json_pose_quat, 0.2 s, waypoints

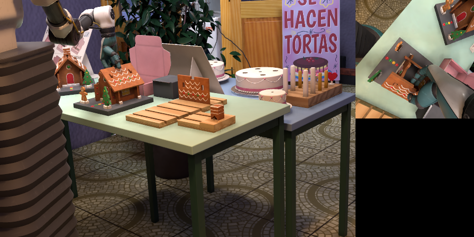R 535 -164 147, -30 -60 -74, 36 64 -68, 27, tips 15 26 124, 23 68 126, 7 68 125, -10 40 66, -22 39 59. Base. Camera -1359 -1033 536, 91 30 -29, 29 -95 -7
{"arm": {"position": [0.535, -0.164, 0.147], "rotation": [0.078, -0.230, -0.903, 0.355], "gripper": 0.027, "thumb": [0.015, 0.026, 0.124], "index": [0.023, 0.068, 0.126], "middle": [0.007, 0.068, 0.125], "ring": [-0.010, 0.040, 0.066], "little": [-0.022, 0.039, 0.059]}, "base": [0.000, 0.000, 0.000]}

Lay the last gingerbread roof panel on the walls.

{"arm": {"position": [0.545, -0.146, 0.183], "rotation": [0.077, -0.235, -0.903, 0.352], "gripper": 0.032, "thumb": [0.015, 0.023, 0.124], "index": [0.023, 0.071, 0.126], "middle": [0.007, 0.070, 0.125], "little": [-0.021, 0.039, 0.059]}}
